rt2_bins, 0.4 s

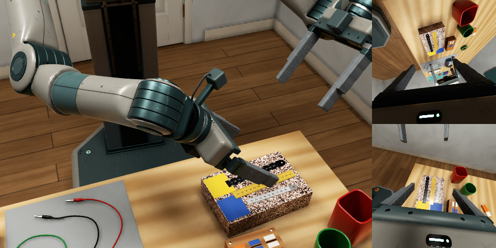R 699 168 163, -14 69 -71, 98 19 0, 128. L 616 302 234, 27 -66 -71, 96 17 21, 128. Camera 1199 -78 740, -72 17 -68, 23 97 0

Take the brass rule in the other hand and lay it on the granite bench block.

0 128 127 130 128 128 128 0 128 128 128 128 128 128 0
